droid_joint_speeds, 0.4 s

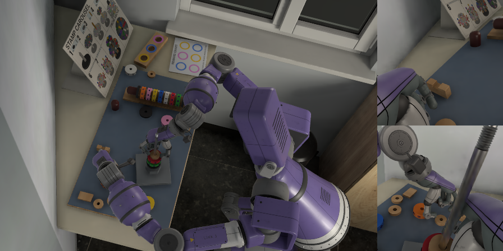R joints 133 39 -80 122 67 -75 89, 509 1 125, -3 34 -94, 100 8 0, 21, tips 17 22 107, 17 71 108, 6 45 63, -10 43 56. L joints 117 28 -74 70 93 -58 8, 661 30 32, -19 -28 -94, -82 58 0, 27, tips 16 -18 107, 16 -75 108, 6 -44 74, -10 -40 66. Torso joints 245. Base. Camera 390 740 1539, 2 -54 -84, -97 -21 12

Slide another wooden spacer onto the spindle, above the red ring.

[0.00, 0.00, 0.00, 0.00, 0.00, 0.00, 0.00, 0.71, -0.003, -0.010, 0.000, -0.003, 0.015, 0.001, 0.000, -0.003, 0.013, 0.000, -0.005, 0.012, 0.00, 0.00, 0.00, 0.00, 0.00, 0.00, 0.00, 0.72, 0.000, 0.000, 0.000, 0.000, 0.000, 0.000, 0.000, 0.000, 0.000, 0.000, 0.000, 0.000, 0.000, 0.000, 0.000, 0.000]
